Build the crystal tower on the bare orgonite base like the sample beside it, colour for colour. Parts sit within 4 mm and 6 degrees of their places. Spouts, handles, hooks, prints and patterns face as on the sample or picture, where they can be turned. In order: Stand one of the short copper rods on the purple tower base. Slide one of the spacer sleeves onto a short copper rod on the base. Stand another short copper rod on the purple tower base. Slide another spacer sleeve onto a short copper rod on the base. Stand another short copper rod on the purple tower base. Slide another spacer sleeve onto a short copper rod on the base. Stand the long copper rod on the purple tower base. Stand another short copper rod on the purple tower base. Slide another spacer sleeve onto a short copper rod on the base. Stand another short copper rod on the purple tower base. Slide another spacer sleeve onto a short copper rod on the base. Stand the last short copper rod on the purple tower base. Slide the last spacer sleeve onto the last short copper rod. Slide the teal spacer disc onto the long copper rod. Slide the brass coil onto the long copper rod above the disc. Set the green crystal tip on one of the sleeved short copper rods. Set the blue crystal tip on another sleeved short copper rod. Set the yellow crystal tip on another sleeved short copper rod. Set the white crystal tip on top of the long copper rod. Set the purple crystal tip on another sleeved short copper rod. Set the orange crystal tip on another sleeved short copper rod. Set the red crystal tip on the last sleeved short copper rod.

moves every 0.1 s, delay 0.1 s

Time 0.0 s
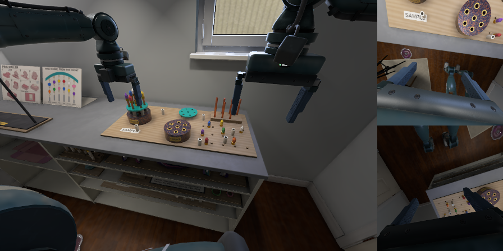C536 R544541315500600501404500528110e599500267 L443554359500600501596500473110e402502296 E516536

hold
B502501503
B507504513
B514508526
B520512538
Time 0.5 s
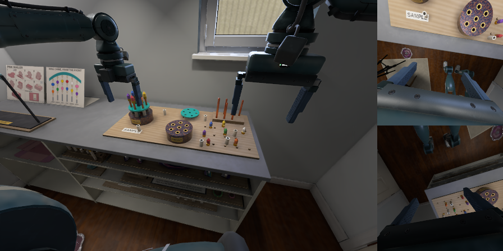C536 R544541315500600501404500528110e599501265 L443553359500600501596500473110e402502296 E516536

B526517550
B532520559
B536523567
B539525574
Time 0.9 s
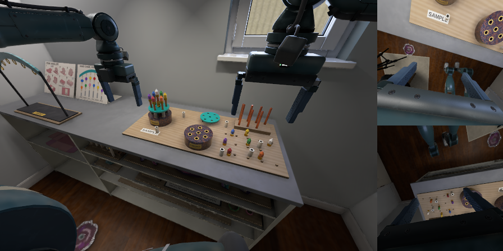C536 R544541315500600501404500528110e600500262 L443553359500600501596500473110e404502296 E516536

B540527578
B541527579
B540527578
B539525575
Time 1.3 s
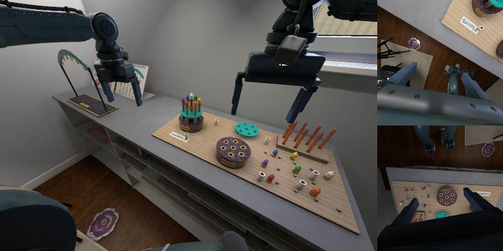C536 R544541315500600500404500528110e600500261 L443554359500600501596500473110e404502296 E516536

B536523570
B533521563
B528518554
B522514542
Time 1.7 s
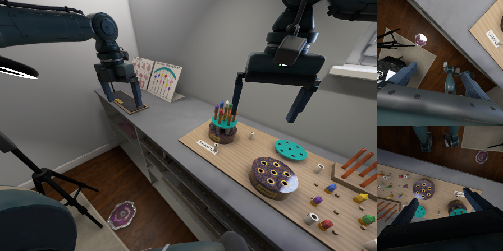C536 R544541315500600500404500528110e600500263 L443554359500600501596500473110e404502295 E516536

B516510531
B509506518
hold
hold
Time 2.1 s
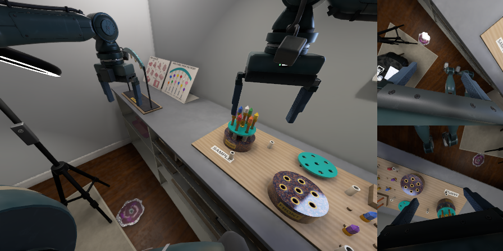C536 R544541315500600500404500528110e599500266 L443554359500600501596500473110e402502295 E516536

hold
hold
hold
hold
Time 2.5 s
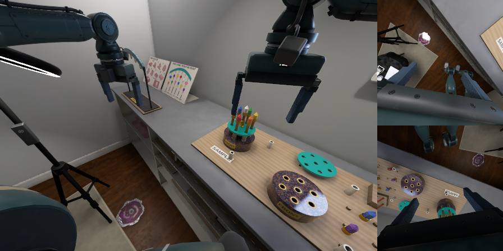C536 R544541315500600501404500528110e599500266 L443554359500600501596500473110e402502295 E516536

hold
E495500
E475502
E444506
E409509
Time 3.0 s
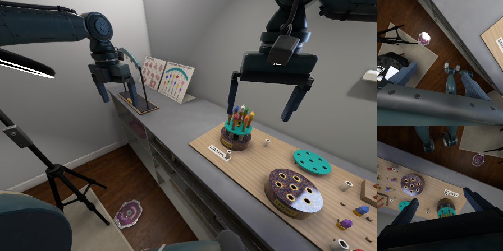C536 R539541317500600501403500524110e597500271 L436554356500600501597500477110e398502291 E513536

E383512
E370512
E375512
E395510
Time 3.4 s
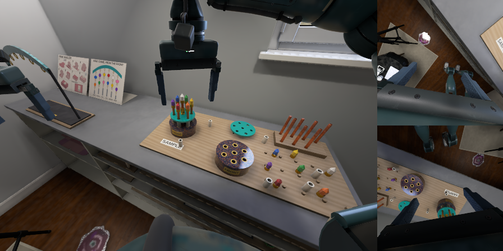C539 R494540325500600501403500477110e566499311 L385552313500600501597500524110e381501237 E486539

E430507
hold
hold
hold
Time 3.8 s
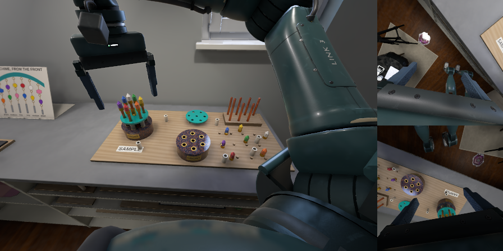C541 R466540319500600501414500449110e539499326 L365552275499600501585500552110e384500201 E469540

hold
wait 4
R501501501500502500500
R502502502500504500500
R502503502500507501500e503506504
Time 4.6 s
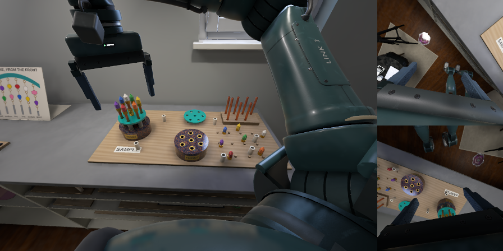C541 R465540319500600501414500449110e538499327 L365552273499600501585500553110e384500200 E468540

R503505503500510501500
R505507505500512501500e505510507
R506507506500515501500e506513509
R506508506500518501500e507515509
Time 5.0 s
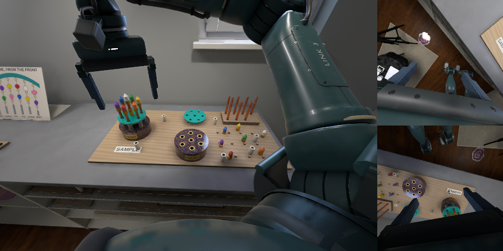C541 R467542321498600501407499463110e540503330 L365552273499600501585500553110e384500200 E468540

R507509507501520502500e508515509
R508510508501522502500e510517509
R509511510500525503500e512519510
R510512511500528503500e513520509
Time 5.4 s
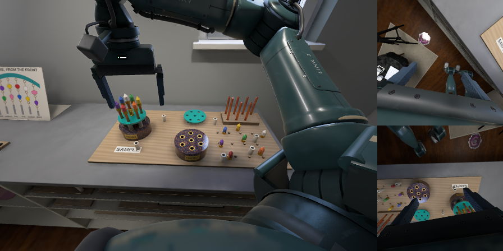C541 R469545323496600502401496488110e543508333 L365552273499600501585500553110e384500200 E468540

R511512511501530504500e514521509
R512512512501532504500e515522508
R513512513500534505500e516523507
R514513514500535506500e518524506
